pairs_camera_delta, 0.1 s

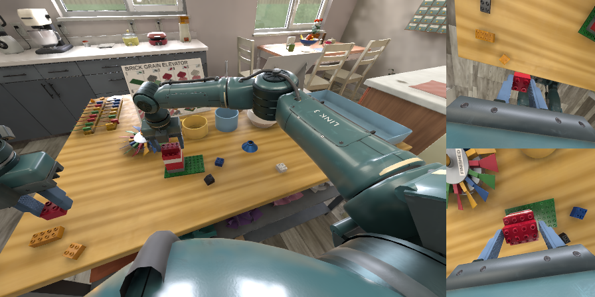R -193 -7 557, -3 59 81, 98 -14 14, 73. L -344 118 308, -1 72 69, 93 -25 28, 30. Base. Head -20 44. Camera 1298, 0 -72 -69

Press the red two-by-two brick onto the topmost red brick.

R: position x=+0 y=-5 z=-4 | L: position x=+2 y=-6 z=+1 rotation rx=+0.0 ry=+0.2 rz=+0.2 grip=-30
